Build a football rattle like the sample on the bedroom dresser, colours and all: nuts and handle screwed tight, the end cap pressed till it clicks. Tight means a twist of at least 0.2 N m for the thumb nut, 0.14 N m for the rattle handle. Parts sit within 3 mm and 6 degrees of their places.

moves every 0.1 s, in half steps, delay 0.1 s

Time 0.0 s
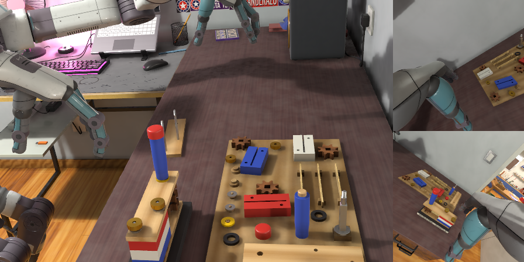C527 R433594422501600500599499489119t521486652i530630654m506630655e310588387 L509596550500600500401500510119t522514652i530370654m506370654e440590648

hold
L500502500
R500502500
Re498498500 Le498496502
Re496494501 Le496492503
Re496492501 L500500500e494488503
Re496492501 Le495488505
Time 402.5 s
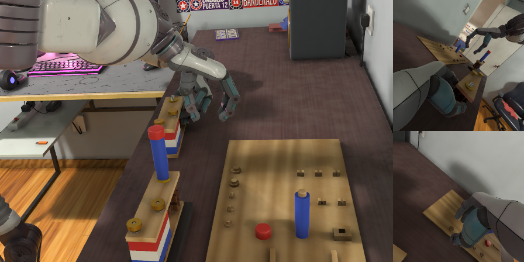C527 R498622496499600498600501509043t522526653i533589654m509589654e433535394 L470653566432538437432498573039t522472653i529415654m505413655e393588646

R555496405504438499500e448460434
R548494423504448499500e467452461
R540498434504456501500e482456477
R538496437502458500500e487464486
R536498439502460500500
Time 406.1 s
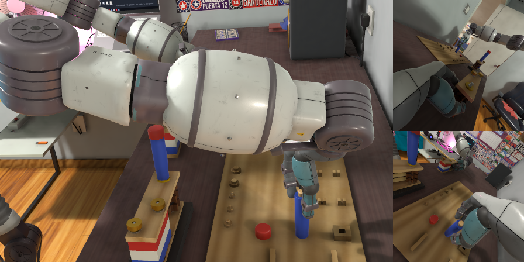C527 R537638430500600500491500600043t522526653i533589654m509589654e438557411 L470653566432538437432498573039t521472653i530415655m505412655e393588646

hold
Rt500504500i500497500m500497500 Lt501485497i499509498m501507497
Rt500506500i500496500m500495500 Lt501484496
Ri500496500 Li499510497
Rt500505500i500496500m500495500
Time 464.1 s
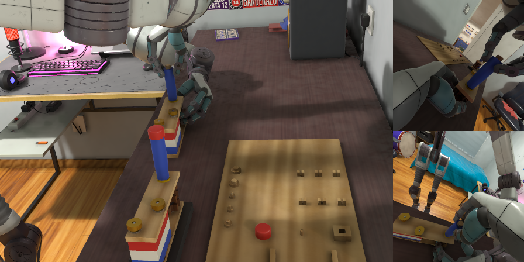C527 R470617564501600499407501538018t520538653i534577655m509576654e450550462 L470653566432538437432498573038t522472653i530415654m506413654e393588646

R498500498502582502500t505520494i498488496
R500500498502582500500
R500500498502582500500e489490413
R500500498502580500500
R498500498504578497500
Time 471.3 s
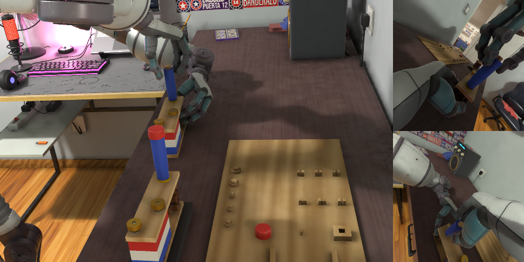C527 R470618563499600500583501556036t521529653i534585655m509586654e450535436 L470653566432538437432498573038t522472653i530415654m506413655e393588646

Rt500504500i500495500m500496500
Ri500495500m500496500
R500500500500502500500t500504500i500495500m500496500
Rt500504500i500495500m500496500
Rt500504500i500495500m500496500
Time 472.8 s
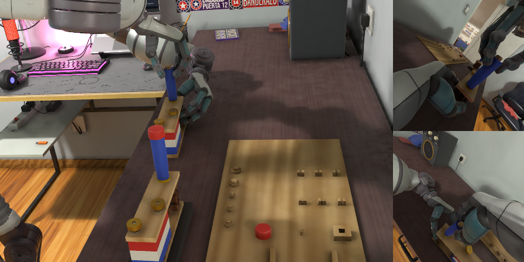C527 R470618563498600501598501518018t518537653i534576655m509575654e451541444 L470653566432538437432498573038t522472653i530415654m506412655e393588646

R498498500498534498500t507520494
R498500500498524498500
hold
Rt510520495
hold
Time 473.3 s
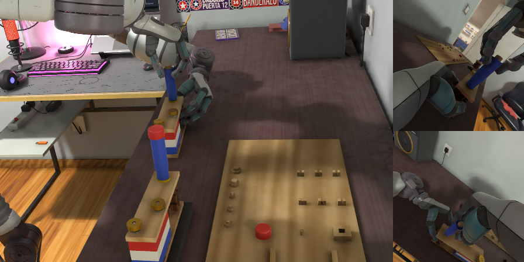C527 R470618563499600500600501498017t516538652i535575654m509574653e451543450 L470653566432538438432498573038t522472653i530415654m506412655e394588645

hold
hold
Rt511520494i496488496
R500498502
hold
Rt512521494
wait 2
Rt506511497i499493498m500496498
R500498500500500500500t499500500i500499500m500501500
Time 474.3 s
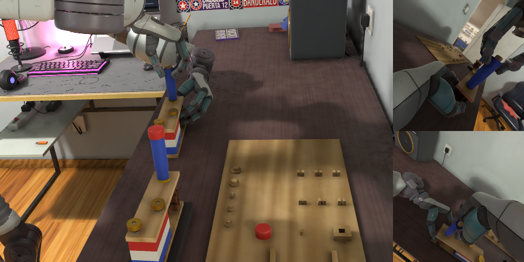C527 R470618563499600500600501499017t517538653i534576655m509574653e451543450 L470653566431538438432498574038t522471653i530415654m506412655e394588645

Rt500499500i500501500
Rm500501500
Rt501500500i499501500m500501500
R500496500t501500500i500501500
R500474500t501496500i500505500m500505500
R501446496t504492500i500511499m500510500e505468493
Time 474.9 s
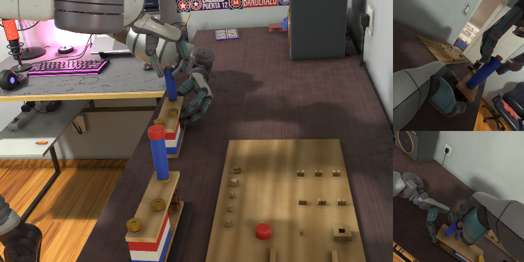C527 R470618563499600500600501499021t516535653i534577655m509576654e451543450 L470653566432538437432498573038t522472653i530415654m506413654e393588645

R510428474t504489500i499512500m500513501e503454469
R519434446500496502500t503493500e497454438
R530470414500494502500t502497500e488472405
R538508390500492500500m500502500e477492386
R542532379500490500500e469504377
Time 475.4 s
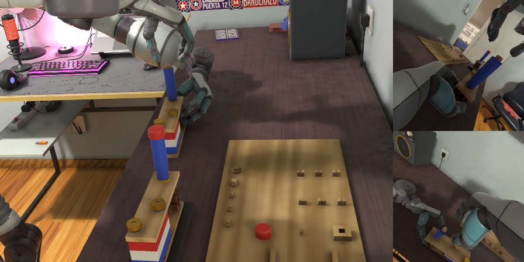C527 R474604554499600500600501501045t520525653i533590655m509589655e451534439 L470653566432538437432498573038t522472653i530415654m506413654e393588646

R543532381500490500500e461502379
R541534381500490502500e456504384
R541530383500490500500e451502389
R542534379500490500500e447502393
R543532381500490500500e444500400
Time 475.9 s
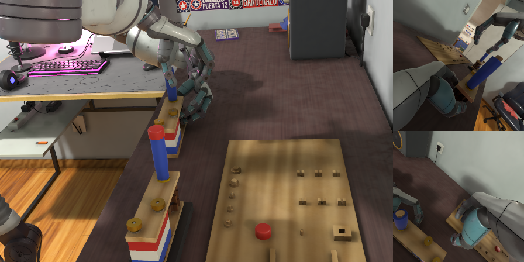C527 R484612525499600500600501509045t521525653i533590655m509590655e442534410 L470653566432538437432498573038t523472653i530415654m506413654e393588646

R543532381500490500500e441500407
R541534381500490500500e440500413
R543534381502492500500e440500419
R543532381502492500500e441498427
R543532381500492500500e444498434
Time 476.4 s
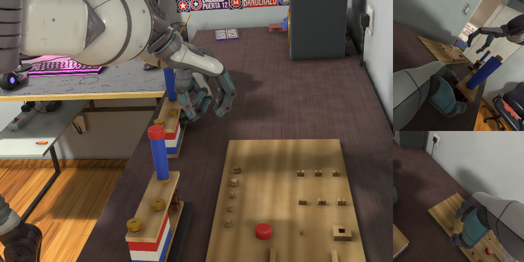C527 R495621495499600500598501518045t521525653i533590655m509590655e428534387 L470653566432538437432498573038t522472653i530415654m506413654e393588646

R541532381500490500500e448498442
R541534381500490500500e451498450
R543530381502490498500e454494455
R543530381502490498500e459494464
R542534379500492498500e464496470
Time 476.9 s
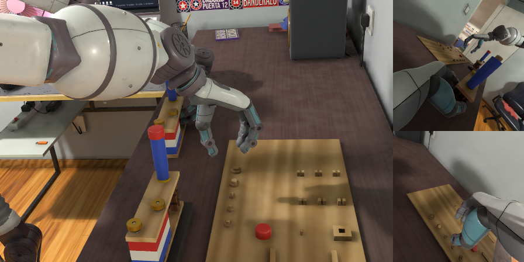C527 R506628466499600500596501527045t521525653i533590655m509590655e415533373 L470653566432538437432498573038t522472653i530415654m506413654e393588646

R543532381500492500500e472496476
R539538386500492500500e481498485
R535548405500492498500e491506493
R525560431500494498500
R512566465
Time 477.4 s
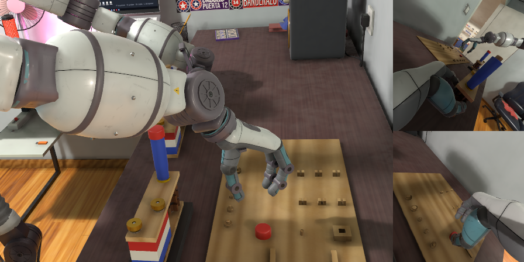C527 R516638437500600500594500534045t521525653i533590655m509590655e409533368 L470653566432538437432498573038t522472653i530415654m506413654e393588646

R506556487
R500534500
R500512500
hold
hold
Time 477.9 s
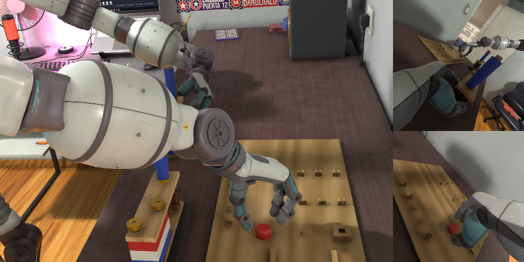C527 R518649433500600500594500535045t521525653i533590655m509590655e411538369 L470653566432538437432498573038t523472653i530415654m506413654e393588646

hold
hold
R498518500
R496532499
R496538499
R500524500
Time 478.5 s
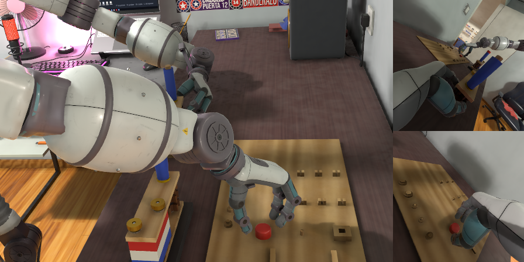C527 R518652433500600499594500535045t521525653i533590655m509590655e411540370 L470653566432538437432498573038t523472653i530415654m506413654e393588645

R502512500502500500500
R500504500
hold
Lt500484497i500509498m500507497
hold
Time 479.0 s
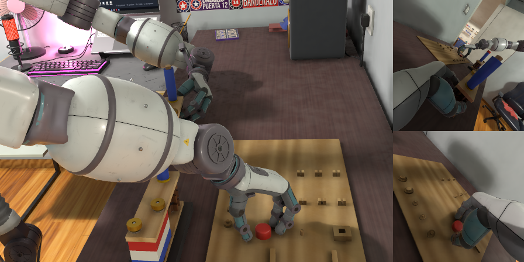C527 R518655433500600500594500535045t521525653i533590655m509590655e411541371 L470653566432538437432498573038t522472653i530415654m506413654e393588646

hold
hold
R500502500
Ri500499499
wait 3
Rt500502500m500498500 Lt501481496i499511498m500508497
Rt500505500i500497501m500495500 Lt502477494i499514496m500510496
Lt502476494
Ri500496500m500495500
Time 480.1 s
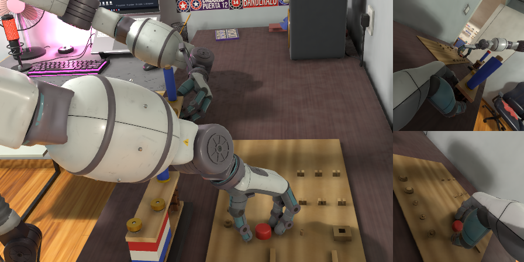C527 R518655432500600500594500535043t521526653i533589654m509589654e411541371 L470653566432538437432498573037t522472653i530415654m506413654e393588646

Rt500504500i500494500m500495500
Rt500503500i500494500m500495500
Rt500504500i500495500m500495500
Rt500504500i500494500m500495500
Rt500504500i500494500m500495500
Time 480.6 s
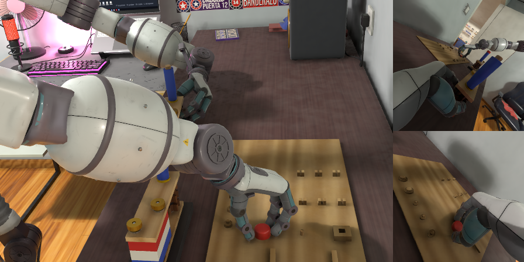C527 R518655433500600500594500535030t521532653i533582655m509581655e411541371 L470653566432538437432498573037t522471653i529415654m506413654e393588645

Rt500501500i500494500m500495500
Rt500504499i500497499m500498499
R500498498t501514496i499493497m500495497
R500486498t502525493i498490496m500491495e502484498
R501466504t503527492i498488496m499489495
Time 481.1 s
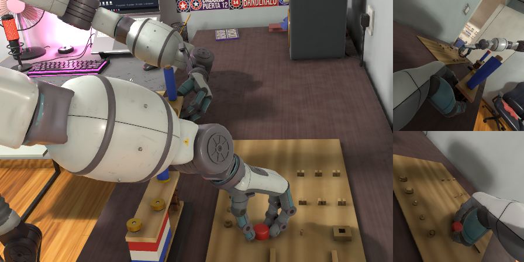C527 R518655432500600500594500535025t521533653i534578655m509577654e411541371 L470653566432538437432498573037t522471653i529415654m506413654e393588645

R493444528i498487496
R481432554500502502500
R468436589498504500500
R460446610498506500500e512494508
R454458623e521500517
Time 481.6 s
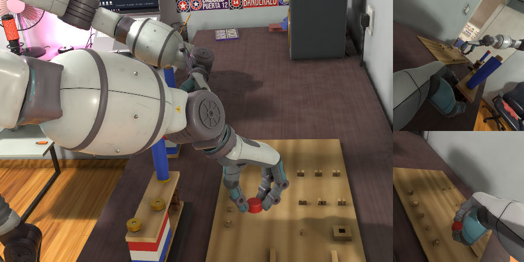C527 R514642442500600500594499534022t521535653i534578654m508577654e410537369 L470653566432538437432498573037t522471653i529416654m506413654e393588646

R456454625500504500500e528500524
R456456625500506502500e534502531
R456454625500506502500e541500538
R456456625500506500500e544500545
R454458625500504500500e549500550
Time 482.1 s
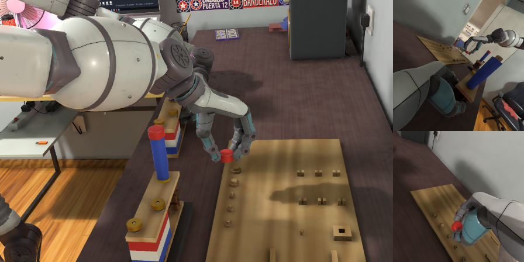C527 R503631472500600500596500529022t521535653i534578654m508577654e417537375 L470653566432538437432498573037t522471653i529416654m506413654e393588646

R454456625500504500500e552498558
R454456623500504502500e558498565
R456454623500506500500e559498573
R456456623500506500500e560496581
R456454625500506500500e560494591
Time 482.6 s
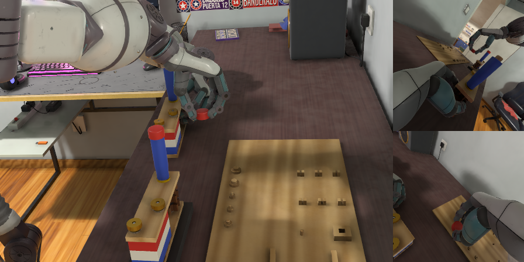C527 R491620503500600500597499525022t521535653i534578654m508577654e430537390 L470653566432538437432498573037t522471653i529416654m506413654e393588646

R456454625e559492597 Lt501476494
R454456625500504500500e556492604
R456456623500506500500e553492611
R456454623500506500500e548490618
R456456623498504500500e543488622
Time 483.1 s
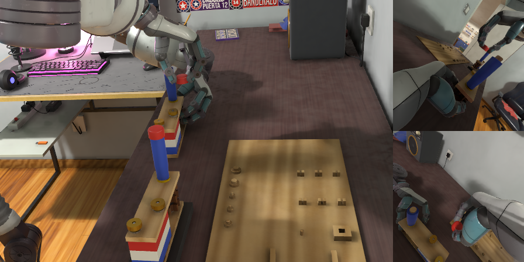C527 R480609534501600501598499520022t521535653i534578654m508577654e444535414 L470653566432538437432498573037t521471653i529416654m506413654e393588646

R456466621498504500500e537492623
R460480612500504500500e528500617
R472512576500504500500e516516582
R488536537e505524542
R497538507e500522512
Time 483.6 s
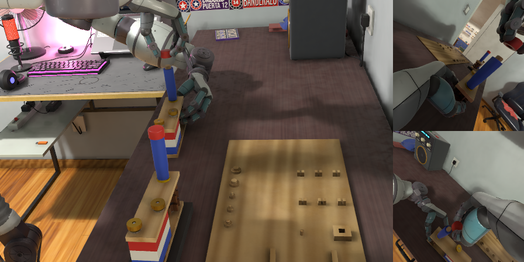C527 R469602562500600500599500516022t521535653i534578654m508577654e452534442 L470653566432538437432498573037t521471653i529415654m506413654e393588646

hold
hold
hold
hold
hold
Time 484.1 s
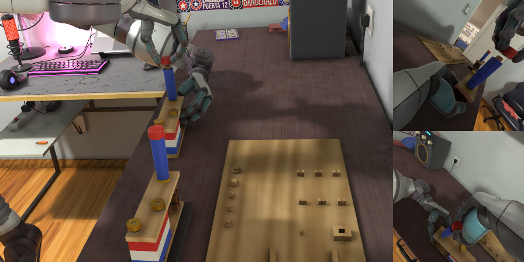C527 R469607563501600500599499516022t521535653i534578654m508577654e452537444 L470653566432538437432498573037t521471653i529415654m506413654e393588646

hold
hold
hold
R500500502
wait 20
R502506500506500499500
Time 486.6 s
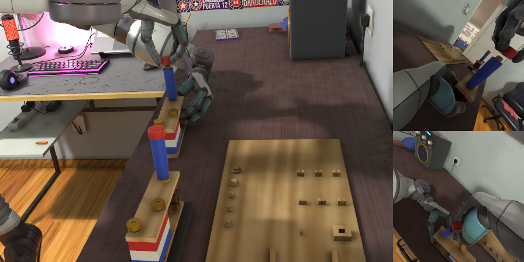C527 R469607563501600500599499516022t521535653i534578654m508577654e452537444 L470653566432538437432498573037t521471653i529415654m506413654e393588646

R502512500510500498500
R502516498508500499500
R502514500
R500514502
R500514502i498486495m500490496
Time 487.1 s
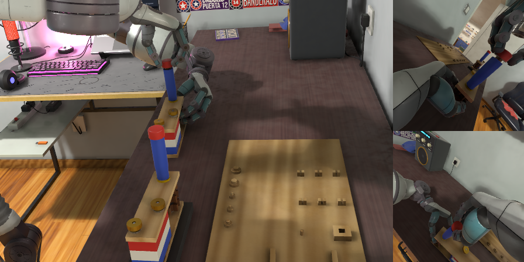C527 R470610563501600505599498516022t521535653i534578654m508577654e451540442 L470653566432538437432498573037t521471653i529415654m506413654e393588646

hold
hold
hold
hold
Li501514497m500509497
hold
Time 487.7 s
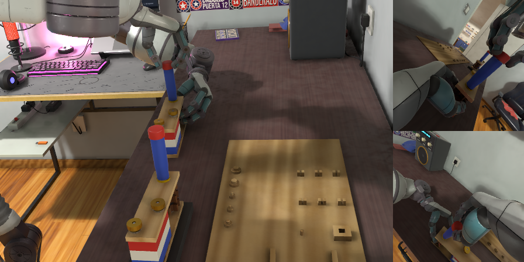C527 R470611563502600505599498516022t521535653i534578654m509577654e451541442 L470653566432538437432498573037t521471653i529415654m506413654e393588646

hold
R500506500
R500508500
R500510500
R500512498
R500514498
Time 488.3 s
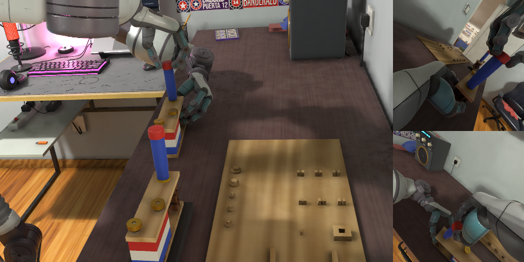C527 R470611563502600505599498516022t521535653i534577654m509577654e451542442 L470653566432538437432498573037t521471653i530415654m506413654e393588646

R500514498
R500514500
hold
R500510500
R500506498
R500500498
R502498498e500490500
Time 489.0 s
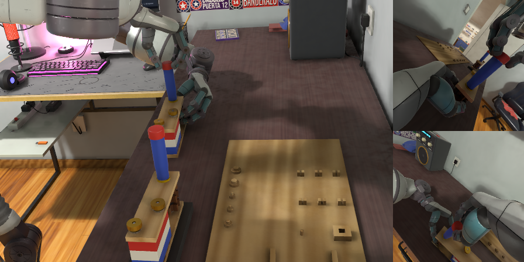C527 R470611563502600505599498516022t521535653i534577654m509577654e451542442 L470653566432538437432498573037t521471653i530415654m506413654e393588646

R502496500
R500494500
hold
R500494500
hold
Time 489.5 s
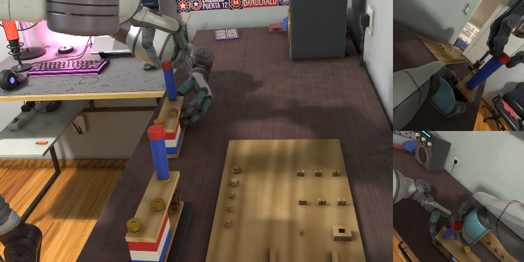C527 R470611563501600505599498516022t521535653i534577654m509577654e451541442 L470653566432538437432498573037t522471653i531415654m506413654e393588646

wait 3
R500498500t502513497i498493498m500495498 Lt501488498i500507499m500505499
R500500500t500499500i500499500m500499500 L500500500t499500500i500501500m500501500
R500502500i500501500m500501500 L500498500t500501500i500499500m500499500
L500496500
Rt500501500i500501500m500501500 L498496500t500500499i500499500m500499500
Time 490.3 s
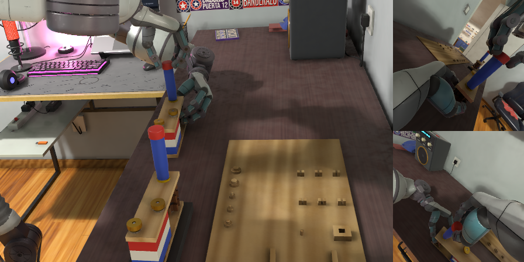C527 R470611563502600505599498516025t521532653i534578654m509577654e451541442 L470653566432538437432498573040t521473653i530414654m506412655e393588646

R498502500t500499500i500501500m500501500 Li500499500m500499500
Rt500496500i500505500m500506500 L500498500t501504500i500495500m500495500
R500498500t500492500i499511500m500513500 Lt500508500i500489500m500491499
R500472500t500490500i499513500m500515500 Lt500513501i500485500m500488500
R500444498t500494500i499508500m500509500e503468493 L500498502t500511500i499488500m500490500
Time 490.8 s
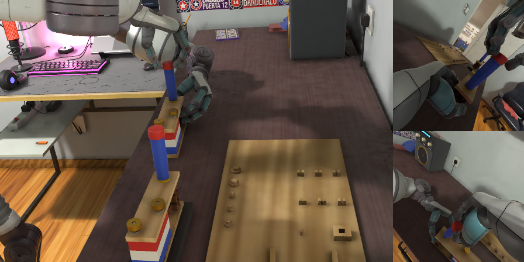C527 R470611563501600505599498516035t521529653i534584654m509584654e451541442 L470652566432538437432498573050t522477653i530408654m506406654e393587646

R498420488t500498500e503452483 L512490510
R497416472e501448469 L526482520500502500500t500502500m500498500
R495436444e492460441 L535476525500504500500
R492458416e482472416 L537474526500506500500
R491478398e473482399 L537472528
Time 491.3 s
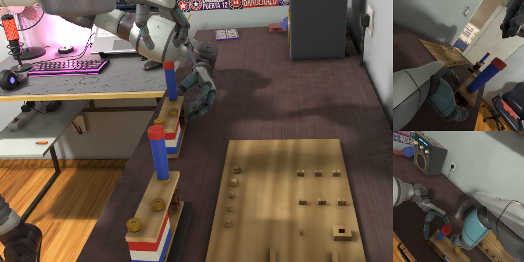C527 R469594558502600505599497516049t521523653i533592655m509593654e451531436 L474649569431538438433498574071t521487653i530397654m506397654e396586645

R490486394e466488394 L535474528500504500500
R488490394e459490393 L535474528500504500500
R487490399e456490396 L537472528500506498500
R489494413e459492412 L533476527
R493496432e466494433 L528480522500504500500
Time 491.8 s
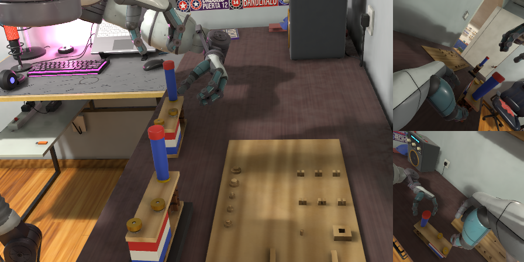C527 R467590532502600505599497516049t521524653i533592655m509593654e442528410 L483642577429538440435499576071t521487653i530397654m506397654e404582640

R498494462 L519486515
R498498486
L500502502
hold
hold
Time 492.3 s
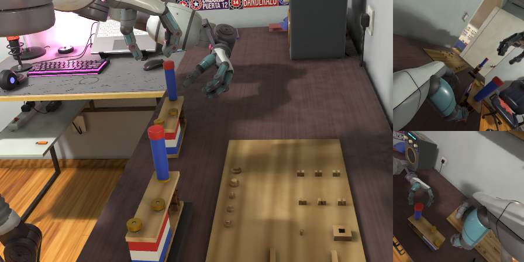C527 R465589523502600505599498516049t521524653i533592655m509593654e437527400 L487640580428538442437499577071t521487653i530397654m506397654e408581638

hold
hold
hold
hold
hold
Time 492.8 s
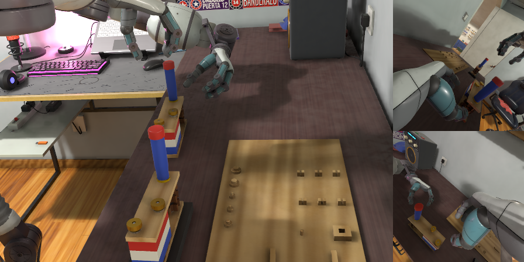C527 R465589523502600505599498516049t521524653i533592655m509593654e437527400 L487639580428538442437499577071t521487653i530397654m506397654e408581637

hold
hold
hold
hold
hold
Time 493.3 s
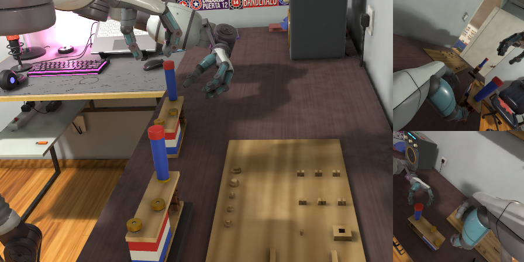C527 R465589523502600505599498516049t521524653i533592655m509593654e437527400 L487640580428538442437499577071t521487653i530397654m506397654e408581637

done
